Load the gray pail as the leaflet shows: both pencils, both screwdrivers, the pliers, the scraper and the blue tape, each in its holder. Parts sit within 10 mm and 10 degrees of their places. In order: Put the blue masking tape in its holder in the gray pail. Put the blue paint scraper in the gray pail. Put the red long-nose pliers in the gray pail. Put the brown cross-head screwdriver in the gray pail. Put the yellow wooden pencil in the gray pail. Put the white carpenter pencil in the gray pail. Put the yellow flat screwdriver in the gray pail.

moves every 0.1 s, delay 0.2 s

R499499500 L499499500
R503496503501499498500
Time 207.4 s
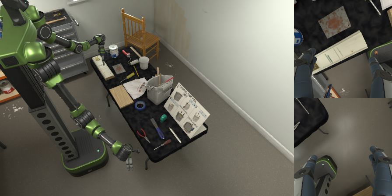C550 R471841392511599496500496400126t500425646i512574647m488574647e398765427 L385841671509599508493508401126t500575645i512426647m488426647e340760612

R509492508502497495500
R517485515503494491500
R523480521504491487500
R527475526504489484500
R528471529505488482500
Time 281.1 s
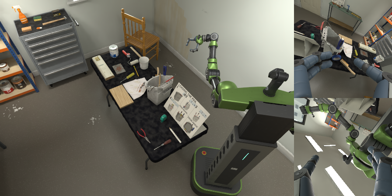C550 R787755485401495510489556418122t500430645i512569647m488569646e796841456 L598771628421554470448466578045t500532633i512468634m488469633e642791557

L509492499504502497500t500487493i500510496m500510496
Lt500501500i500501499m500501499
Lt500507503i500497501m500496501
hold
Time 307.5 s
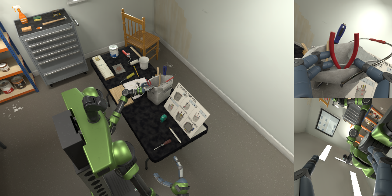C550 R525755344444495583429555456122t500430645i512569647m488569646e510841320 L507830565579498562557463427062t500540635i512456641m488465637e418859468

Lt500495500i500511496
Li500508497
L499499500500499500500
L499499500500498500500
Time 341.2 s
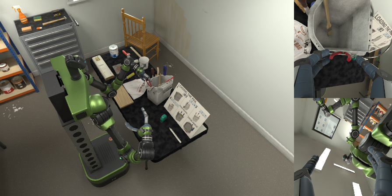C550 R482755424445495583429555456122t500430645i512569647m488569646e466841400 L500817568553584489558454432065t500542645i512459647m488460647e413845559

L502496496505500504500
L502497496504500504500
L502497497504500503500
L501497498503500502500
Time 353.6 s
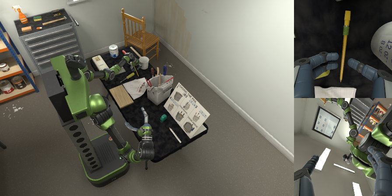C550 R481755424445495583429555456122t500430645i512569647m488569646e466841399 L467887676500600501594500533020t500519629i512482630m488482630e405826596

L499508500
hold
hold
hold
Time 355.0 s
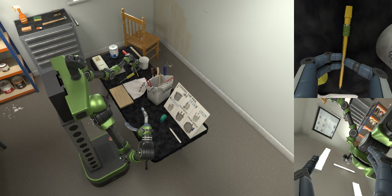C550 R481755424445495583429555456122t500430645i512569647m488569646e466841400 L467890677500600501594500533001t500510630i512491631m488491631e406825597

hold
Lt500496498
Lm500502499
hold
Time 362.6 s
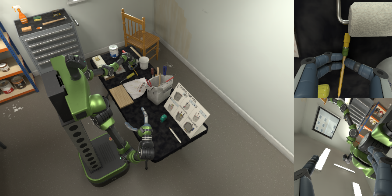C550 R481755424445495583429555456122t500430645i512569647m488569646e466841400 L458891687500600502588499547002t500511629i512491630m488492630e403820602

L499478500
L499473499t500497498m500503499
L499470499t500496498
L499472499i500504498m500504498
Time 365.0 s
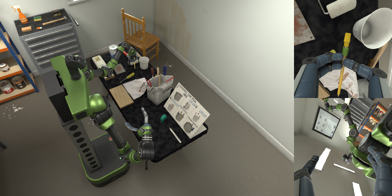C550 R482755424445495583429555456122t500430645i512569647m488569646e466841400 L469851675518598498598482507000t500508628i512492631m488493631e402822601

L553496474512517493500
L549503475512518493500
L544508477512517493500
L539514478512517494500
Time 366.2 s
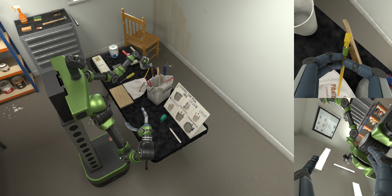C550 R481755424445495583429555456122t500430645i512569647m488569646e466841399 L506860656540590520584473452000t500509628i512492631m488493631e413828588

hold
hold
L499499500t500496499i500509493m500509494
R499496500e501497501 L499496500e501495501
R499490500e501491501 L499490500e501490501
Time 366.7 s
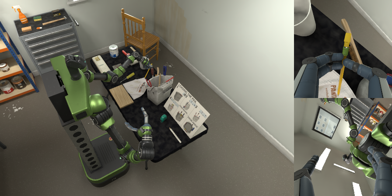C550 R481755424445495583429555456122t500430645i512569647m488569646e466841399 L506860656540590519583473451000t500509628i512492631m488493631e413828588

R498483500e501483501 L499483500e501482501
R498476500e501477500 L499476500e501476501
R498470500e503472499 L499469500e501473501
R498469500e503471498 L499468500e501472501
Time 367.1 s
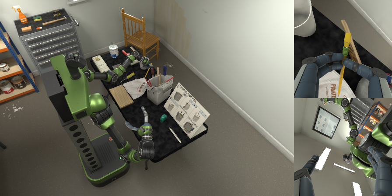C550 R482752424445495583429555456122t500430645i512569647m488569646e466837399 L506857656540590519583473451000t500509628i512492631m488493631e413823589

R499471500e502473499 L499470500e501473501
R499473500e501474500 L499473500e501474501
R499474500e501475500 L499474500e501474500
R498475500e500475501 L499475500e501474500
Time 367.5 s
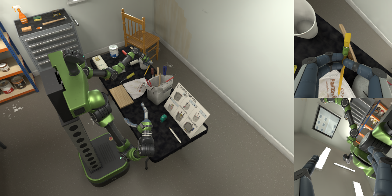C550 R482741424445495583429555456122t500430645i512569647m488569646e467827399 L506846656540590519583473451000t500509628i512492631m488493631e414814589

R498475500e500475501 L498474500e501474500
R498474500e500475501 L498474500e501474500
R498474500e501474501 L498474500e501474500
R498474500e500475501 L499475500e501473500
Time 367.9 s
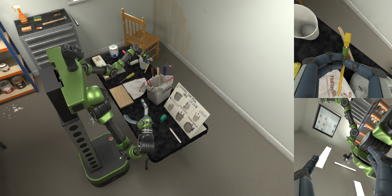C550 R482733424445495583429555456122t500430645i512569647m488569646e467818399 L506838656540590519583473451000t500509628i512492631m488493631e414805589

R498474500e500474501 L499474500e501473500
R499475500e500475501 L499474499e501473500
R499474500e500474501 L499473499e501473500
R499475500e500475502 L499475499e501473500
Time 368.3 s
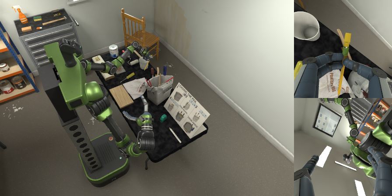C550 R481724424445495583429555456122t500430645i512569647m488569646e467809399 L506829656540590519583473451000t500509628i512492631m488493631e414796589

R498478500e498477503 L499478500e501473500
R498485500e497482504 L499485500e500478500
R498492500 L498492500t500496500i500510492m500509493
L498497500
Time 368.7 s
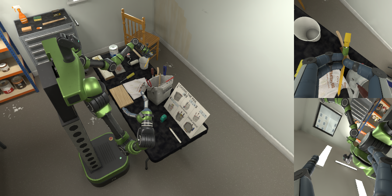C550 R482716424445495583429555456122t500430645i512569647m488569646e466801399 L506821656540590519583473451000t500509628i512492631m488493631e413788588

hold
hold
hold
hold
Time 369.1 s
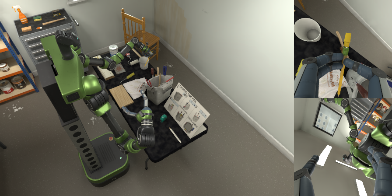C550 R482715424445495583429555456122t500430645i512569647m488569646e466801400 L506820656540590519583473451000t500510629i512492631m488493631e413787588

L501487499503502502500
L505475498505504503500
L513460493508506502500
L521455487508506499500
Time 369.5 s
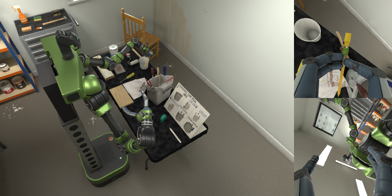C550 R482715424445495583429555456122t500430645i512569647m488569646e466801400 L506818656539590520583475450000t500510629i512492631m488493631e414786589

L529456476506507494500
L535459467502508490500
L536464459499510486500
L534467454497512485500
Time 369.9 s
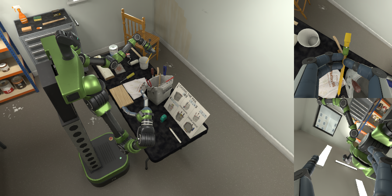C550 R482715424445495583429555456122t500430645i512569647m488569646e466801400 L514803651543587525578478442000t500510629i512492631m488493631e419783587

L530470450496514484500
L527469449496516484500
L523469448497518485500
L520468449499519485500
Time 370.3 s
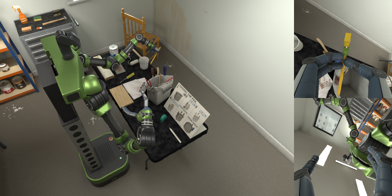C550 R482715424445495583429555456122t500430645i512569647m488569646e466801400 L527792635560579515564464432000t500510629i512492631m488493631e422784583

L516470450500520486500
R498499500 L513471451501520486500
L510472454502519486500
L509473455503519485500
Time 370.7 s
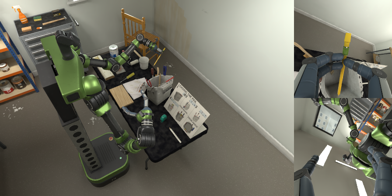C550 R482715424445495583429555456122t500430645i512569647m488569646e466801400 L534781617574567499540454421000t500510629i512492631m488493631e424785580

L507475457504518485500
L506477459505517484500
L505479461506516484500
L505481462507515483500
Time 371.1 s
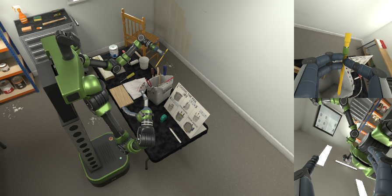C550 R482715424445495583429555456122t500430645i512569647m488569646e466800399 L538772601583554484514453413000t500510629i512492631m488493631e426785577

L505484464507514482500
L505487465508513481500
L506491468508511480500
L508494469508509479500
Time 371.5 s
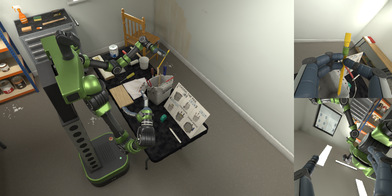C550 R482715424445495583429555456122t500430645i512569647m488569646e466800399 L541766587588538473489460409000t500510629i512492631m488493631e428786574

L509500472509505479500
L510505475509503479500
L511512479510500480500
L511517483509498481500
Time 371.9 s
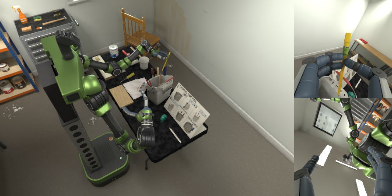C550 R482715424445495583429555456122t500430645i512569647m488569646e466800399 L544764577593519467472475407000t500510629i512492631m488493631e428789569

L510523486508496485500
L508527490506496489500
L507528492504497494500
L505529494
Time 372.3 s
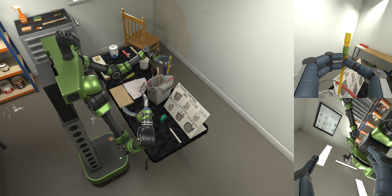C550 R482715424445495583429555456122t500430645i512569647m488569646e466800399 L549770571596503471471491405000t500510629i512492631m488493631e426792564

L503525495
L501522496
L500514498
hold
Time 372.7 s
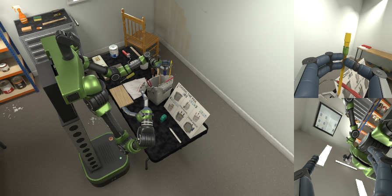C550 R482715424445495583429555456122t500430645i512569647m488569646e466800399 L551779569596500472473495404000t500510629i512492631m488493631e426794563

hold
L498499500
hold
L498499500500501500500
L498502501501503500500
L498505502501505499500
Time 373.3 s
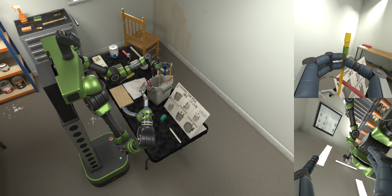C550 R482715424445495583429555456122t500430645i512569647m488569646e466800399 L551782568596500472473495404000t500510629i512492631m488493631e425794562

L497508502501506499500
L497509502501505499500
L498508501
L498508501
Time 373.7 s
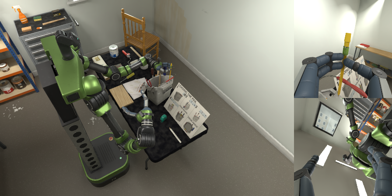C550 R482715424445495583429555456122t500430645i512569647m488569646e466800399 L551784568594500467467496406000t500510629i512492631m488493631e427792564

L498507500500501500500
L498508500
L498508500
L499507501
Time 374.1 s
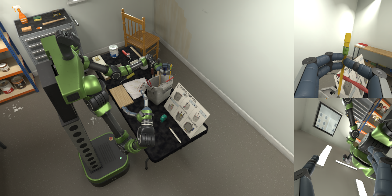C550 R482715424445495583429555456122t500430645i512569647m488569646e466800399 L551788568594500465465496406000t500510629i512492631m488493631e428791565

L498505501
hold
L498500500
hold
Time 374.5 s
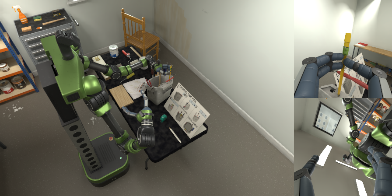C550 R482715424445495583429555456122t500430645i512569647m488569646e466800399 L551790568594500465465496406000t500510629i512492631m488493631e428791565

hold
L499507500
L499516500
L499524500
L498526500
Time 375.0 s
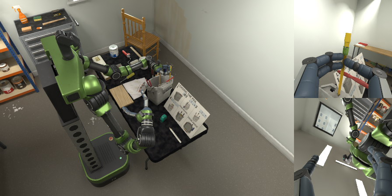C550 R482715424445495583429555456122t500430645i512569647m488569646e466800399 L551793568594500465465496406000t500510629i512492631m488493631e428791565

L498526500
L498526500
L499526501
L499525501
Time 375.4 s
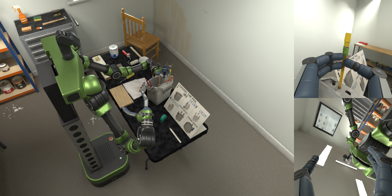C550 R482715424445495583429555456122t500430645i512569647m488569646e466800399 L551802568594500465465496406000t500510629i512492631m488493631e429790565

L499522501
L498517500
L498513500
L498510500
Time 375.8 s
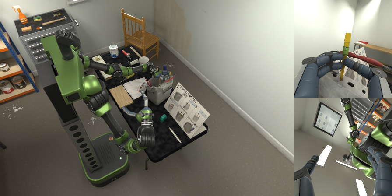C550 R482715424445495583429555456122t500430645i512569647m488569646e466800399 L551810568594500465465496406000t500510629i512492631m488493631e431787566

L498506500
hold
hold
hold
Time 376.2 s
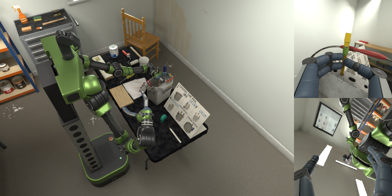C550 R482715424445495583429555456122t500430645i512569647m488569646e466800399 L551813568594500465465496406000t500510629i512492631m488493631e432785567

hold
hold
hold
L497499501
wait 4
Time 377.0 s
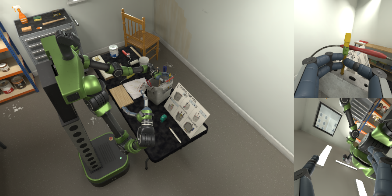C550 R482715424445495583429555456125t500428645i512570647m488571647e466800399 L551813569594500465465496406000t500510629i512492631m488493631e432785567

Rt500499500i500501500
Rt500498501i500502500m500502501
Rt500496500i500504500m500504500
Rt500496500i500504500m500504500
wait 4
R496500503502498503500t500505500i500496500m500495500 Lt500496499i500508494m500507495
R495500505504495506500t500513500i500488500m500487500 Lt500499499i500503498m500502498
R493501507507492509500i500488500 Lt500501500i500499500m500499500
R492502508509490511500t500512500i500489500m500488500 Lt500502500i500498500m500498500
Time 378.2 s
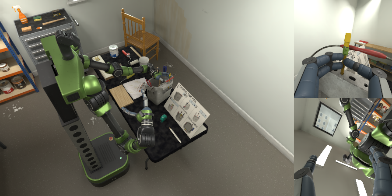C550 R481715424444493583429555456126t500427645i512572647m488571647e465802401 L551813568594500465465496406000t500510629i512492631m488493631e432785567

R491503508511489514500t500512500i500489500m500488500 Lt500504500i500496500m500497500
R492504507512488515500t500512500i500489500m500488500 L497498501m500496500
R494504505513488516500t500512500i500489500m500488500 L490496504t500502500i500497500m500496500
R496504503513488516500t500512497i500489499m500488496 L481494508
